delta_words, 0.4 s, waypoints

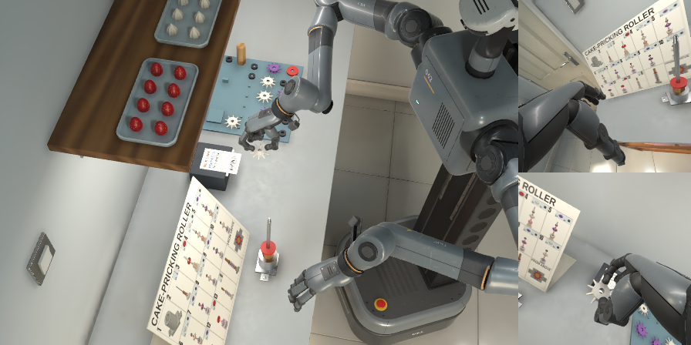R 14 1425 1034, 1 97 -23, -99 5 15, 15, tips 17 24 108, 26 65 109, 6 44 65, -13 42 58. L 150 1389 600, -1 100 -1, 96 1 28, 96, tips 17 13 122, 29 -106 123, 6 -107 125, -18 -107 121. Base. Camera 2437, 1 83 56, 100 -1 0

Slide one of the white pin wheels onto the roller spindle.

R right 22 up 58 near 135 ccw 5 close 4t501501499i500497498m500500500r500499500 L right 0 B500500500
